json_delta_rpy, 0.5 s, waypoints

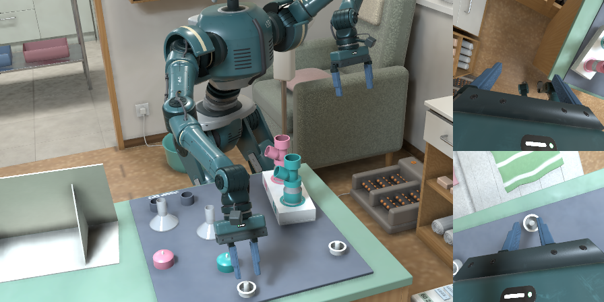R 648 -561 846, 41 -22 -89, -49 -87 -1, 34. L 428 119 1020, 29 -9 -95, -28 -96 1, 104. Base. Camera 1396 -1237 1673, -68 58 -46, 67 74 -6

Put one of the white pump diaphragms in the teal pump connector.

{"right": {"position": {"x": -1.2, "y": -4.3, "z": -12.0}, "rotation": {"roll": 0.0, "pitch": 0.0, "yaw": 0.1}, "grip": 0.22}, "left": {"position": {"x": -0.3, "y": 0.5, "z": 0.4}}, "base": {"forward": -0.4, "left": 0.3, "turn_left": 0.0}}
